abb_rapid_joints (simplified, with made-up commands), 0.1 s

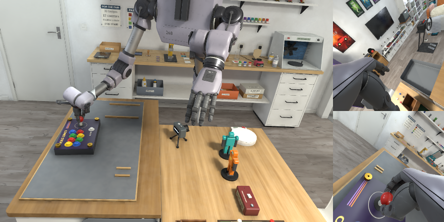R joints 10 16 66 -3 -109 148, 332 -478 980, 1 0 -100, -91 -41 -1, 28, tips 15 25 124, 22 67 126, 5 69 125, -12 42 57, -28 39 52. L joints 40 -3 105 -3 -108 -1, 590 255 1362, 0 0 -100, -100 0 0, 96, tips 15 12 123, 26 -105 124, 5 -106 125, -16 -106 122, -40 -102 103. Torso joints 747. Base. Camera 1241 411 1723, -81 -32 -48, -40 91 7
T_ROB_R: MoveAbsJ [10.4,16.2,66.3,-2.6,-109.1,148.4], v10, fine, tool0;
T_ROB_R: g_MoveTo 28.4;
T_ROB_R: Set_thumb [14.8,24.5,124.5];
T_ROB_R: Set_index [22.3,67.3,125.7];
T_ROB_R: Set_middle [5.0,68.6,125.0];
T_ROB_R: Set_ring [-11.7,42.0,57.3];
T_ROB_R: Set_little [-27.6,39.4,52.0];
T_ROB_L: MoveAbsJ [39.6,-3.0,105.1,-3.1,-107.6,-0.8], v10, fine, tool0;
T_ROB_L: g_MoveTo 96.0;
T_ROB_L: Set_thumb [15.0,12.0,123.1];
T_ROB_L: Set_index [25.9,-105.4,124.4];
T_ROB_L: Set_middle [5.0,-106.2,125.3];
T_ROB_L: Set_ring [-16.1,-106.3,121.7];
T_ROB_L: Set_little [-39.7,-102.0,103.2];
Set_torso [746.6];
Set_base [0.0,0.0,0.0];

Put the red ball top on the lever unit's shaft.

T_ROB_R: MoveAbsJ [14.3,18.6,61.5,8.3,-112.6,163.2], v500, fine, tool0;
T_ROB_R: g_MoveTo 13.0;
T_ROB_R: Set_thumb [15.3,31.0,123.4];
T_ROB_R: Set_index [22.2,61.8,123.8];
T_ROB_R: Set_middle [5.0,65.1,124.0];
T_ROB_R: Set_ring [-11.8,42.0,57.4];
T_ROB_R: Set_little [-27.8,39.4,52.1];
T_ROB_L: MoveAbsJ [39.6,-2.9,105.1,-3.0,-107.7,-0.8], v10, fine, tool0;
